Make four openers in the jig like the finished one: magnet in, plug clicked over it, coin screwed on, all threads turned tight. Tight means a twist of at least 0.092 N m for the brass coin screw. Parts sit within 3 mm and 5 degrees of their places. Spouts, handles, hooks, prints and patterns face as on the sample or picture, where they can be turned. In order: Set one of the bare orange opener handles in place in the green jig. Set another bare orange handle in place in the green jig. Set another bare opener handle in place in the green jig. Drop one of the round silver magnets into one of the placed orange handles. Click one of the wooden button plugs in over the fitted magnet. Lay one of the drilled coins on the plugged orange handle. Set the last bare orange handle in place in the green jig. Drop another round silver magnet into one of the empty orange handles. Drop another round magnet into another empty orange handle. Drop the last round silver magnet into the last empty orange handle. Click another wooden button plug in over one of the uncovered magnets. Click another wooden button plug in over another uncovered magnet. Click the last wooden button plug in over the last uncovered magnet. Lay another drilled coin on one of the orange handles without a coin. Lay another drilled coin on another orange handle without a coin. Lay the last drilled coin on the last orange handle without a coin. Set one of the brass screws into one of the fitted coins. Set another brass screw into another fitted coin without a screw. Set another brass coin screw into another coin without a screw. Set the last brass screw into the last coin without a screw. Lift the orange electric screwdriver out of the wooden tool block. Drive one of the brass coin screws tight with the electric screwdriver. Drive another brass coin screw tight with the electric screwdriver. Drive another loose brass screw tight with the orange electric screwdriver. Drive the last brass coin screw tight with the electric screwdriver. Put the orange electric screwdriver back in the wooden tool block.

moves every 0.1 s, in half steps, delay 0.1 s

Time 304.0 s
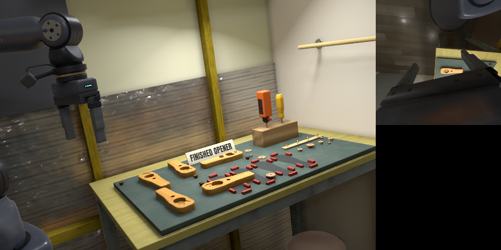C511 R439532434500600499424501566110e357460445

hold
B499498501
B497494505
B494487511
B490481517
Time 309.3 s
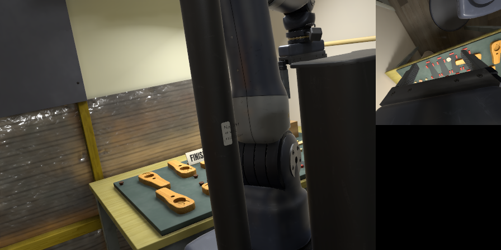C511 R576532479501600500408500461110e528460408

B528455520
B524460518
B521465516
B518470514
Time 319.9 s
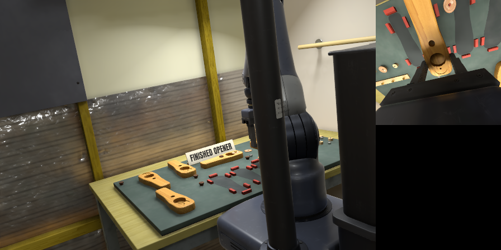C511 R554581538500600500412500453057e553465477

R498544499
R499550498
R501550498
R500538500
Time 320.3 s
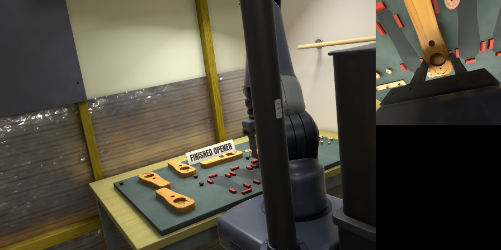C511 R554591538501600501412501453057e552468483

R500524500
R501516498
R501512498
R502506501
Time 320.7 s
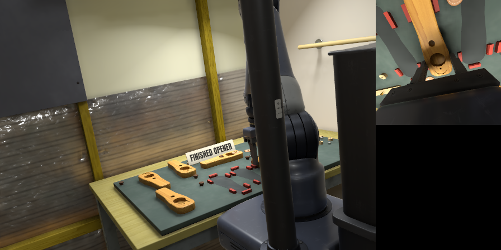C511 R553597538501600501412501453057e552470488

R502504501
hold
hold
R501502498500500500510
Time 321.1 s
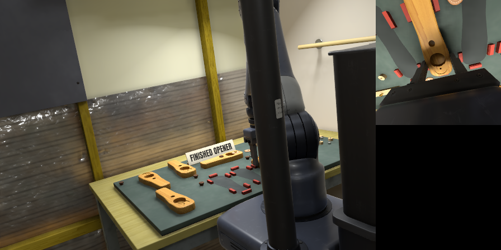C511 R554597538500600500412501453057e553471489

R501502498500500500509
hold
R500502500
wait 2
R500488500
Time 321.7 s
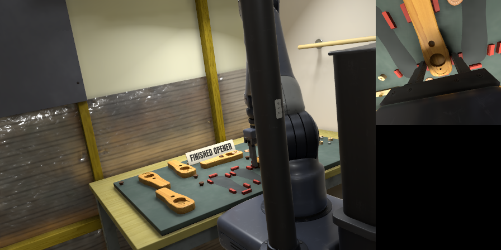C511 R554598538500600500412501453066e553471489

R500474500
R496460501
R485454502
R457470505
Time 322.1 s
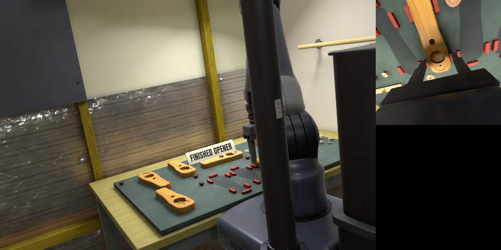C511 R553593538500600500412501453066e552469485

R429490508500502500506
R406498512
R397500512
R393500512
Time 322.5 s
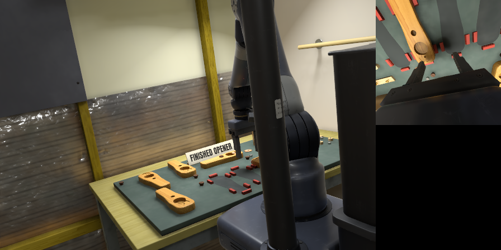C511 R539588541501600501411501454072e547468484

R395500513500502500500
R393500512
R395500513501502502500
R397498513
